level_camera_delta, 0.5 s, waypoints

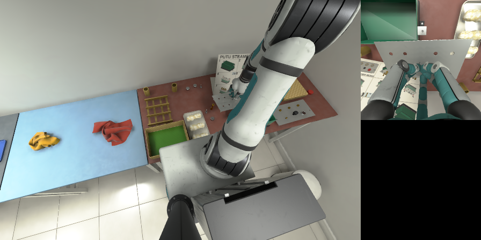R 326 718 502, 0 100 0, -78 0 63, 9, tips 0 -11 144, 7 -2 143, 6 9 144, -3 16 146, -15 -9 146. Base. Camera 936, 0 90 43, 100 0 0

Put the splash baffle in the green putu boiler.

R621504457499501499502t501515490i476508480m487480483r504462473l527532470 B500500500
